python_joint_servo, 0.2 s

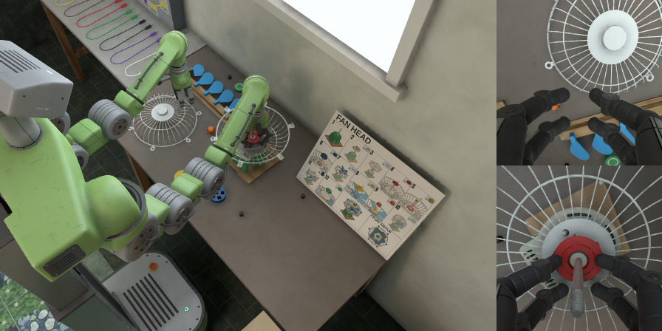R joints -18 46 5 61 119 149 162, 625 -18 140, 0 0 -100, 91 -42 0, 33, tips 19 -25 147, 18 24 146, -18 21 146, -18 -20 146. L joints 10 1 76 36 60 -148 -59, 546 279 159, 0 0 -100, 33 94 0, 20, tips 19 18 147, 18 -18 146, -18 -18 147, -18 18 147. Torso joints 733. Base. Camera 35 -659 1350, 35 40 -84, 75 -66 0
right.servo_j([-0.318, 0.809, 0.094, 1.069, 2.083, 2.595, 2.833])
right.gripper.move(0.033)
right.move_thumb(0.019, -0.025, 0.147)
right.move_index(0.018, 0.024, 0.146)
right.move_middle(-0.018, 0.021, 0.146)
right.move_ring(-0.018, -0.020, 0.146)
left.servo_j([0.174, 0.014, 1.324, 0.632, 1.052, -2.584, -1.031])
left.gripper.move(0.020)
left.move_thumb(0.019, 0.018, 0.147)
left.move_index(0.018, -0.018, 0.146)
left.move_middle(-0.018, -0.018, 0.147)
left.move_ring(-0.018, 0.018, 0.147)
torso.move(0.733)
base.move(0.000, 0.000, 0.000)

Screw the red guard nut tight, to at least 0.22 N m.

right.servo_j([-0.318, 0.811, 0.133, 1.048, 2.040, 2.646, 2.718])
right.gripper.move(0.035)
right.move_thumb(0.019, -0.026, 0.147)
right.move_index(0.018, 0.025, 0.146)
left.servo_j([0.174, 0.013, 1.325, 0.632, 1.053, -2.585, -1.030])
left.move_ring(-0.018, 0.018, 0.146)
